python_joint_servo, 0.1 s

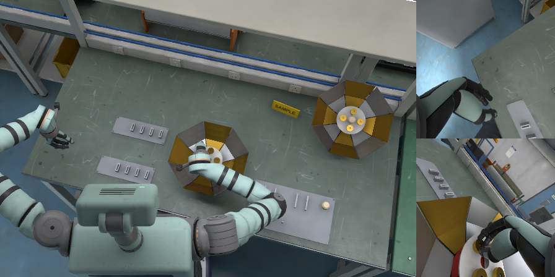R joints 28 45 -47 123 46 -102 98, 415 -167 118, 3 0 -100, 100 -6 3, 5, tips 6 32 103, 22 50 105, 5 49 103. L joints 96 80 -111 104 -97 78 -70, 427 322 217, -1 -60 -80, 15 -79 59, 16, tips 13 -25 105, 20 -54 105, 6 -54 106. Torso joints 334. Base. Camera -234 -222 1718, 41 1 -91, 0 -100 -1
right.servo_j([0.487, 0.779, -0.815, 2.147, 0.800, -1.779, 1.711])
right.gripper.move(0.005)
right.move_thumb(0.006, 0.032, 0.103)
right.move_index(0.022, 0.050, 0.105)
right.move_middle(0.005, 0.049, 0.103)
left.servo_j([1.679, 1.388, -1.935, 1.814, -1.692, 1.368, -1.228])
left.gripper.move(0.016)
left.move_thumb(0.013, -0.025, 0.105)
left.move_index(0.020, -0.054, 0.105)
left.move_middle(0.006, -0.054, 0.106)
torso.move(0.334)
base.move(0.000, 0.000, 0.000)

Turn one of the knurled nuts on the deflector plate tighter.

right.servo_j([0.457, 0.696, -0.794, 2.111, 0.787, -1.936, 1.860])
right.gripper.move(0.000)
right.move_thumb(0.013, 0.038, 0.101)
right.move_index(0.019, 0.046, 0.104)
right.move_middle(0.005, 0.048, 0.103)
left.servo_j([1.680, 1.384, -1.935, 1.811, -1.691, 1.371, -1.228])
left.gripper.move(0.017)
left.move_index(0.020, -0.053, 0.105)
